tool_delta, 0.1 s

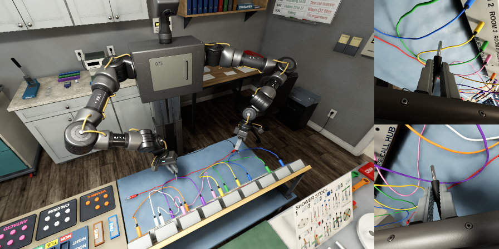R -77 781 557, 41 91 -7, -90 41 12, 12. L 273 739 680, -24 93 -29, -36 -36 -86, 13. Base. Camera 944, -1 64 77, 100 1 0

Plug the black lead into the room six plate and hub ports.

R510454522502503482488 L518541495487502515488 B500500500
